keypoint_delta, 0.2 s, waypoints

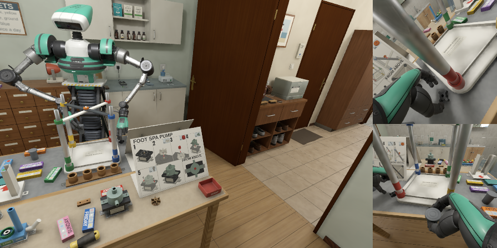R -698 675 1187, 55 82 17, 28 0 -96, 20, tips 15 27 124, 24 62 125, 5 63 125, -10 43 56, -22 42 51. L -412 713 1176, 0 100 0, -13 0 99, 47, tips 15 -16 124, 24 -78 125, 6 -78 125, -10 -40 66, -22 -40 60. Base. Camera 772, 4 44 90, 100 -8 0

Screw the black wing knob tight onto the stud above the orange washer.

R500500500504500485496500514t502518495i498490497m501492497r500500500l500500500 L499524499504500497498500506t500500500i500500500r500500500l500500499 B500500500
